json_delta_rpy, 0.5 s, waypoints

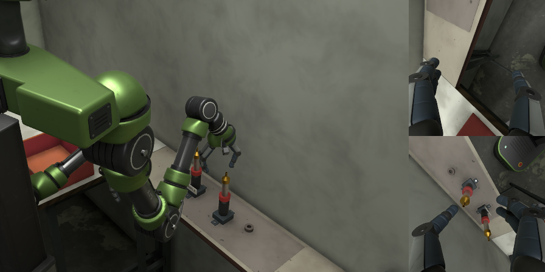R 536 -247 1103, 2 4 -100, -68 73 1, 69, tips 0 -43 146, 12 43 146, -12 43 147. L 501 110 904, 52 -13 -84, -85 -4 -52, 126, tips 0 75 145, 12 -74 147, -12 -74 147. Base. Camera -566 -773 2027, 74 39 -55, 49 -87 4

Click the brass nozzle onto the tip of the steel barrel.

{"right": {"position": {"x": -23.3, "y": 8.0, "z": 21.0}, "rotation": {"roll": -2.3, "pitch": 1.4, "yaw": 8.9}, "thumb": {"thumb_x": 0.0, "thumb_y": 0.5, "thumb_z": -0.7}, "index": {"index_x": 0.0, "index_y": 0.4, "index_z": 0.0}, "middle": {"middle_x": 0.0, "middle_y": 0.4, "middle_z": -0.3}}, "left": {"position": {"x": 0.0, "y": -0.1, "z": -0.1}}}
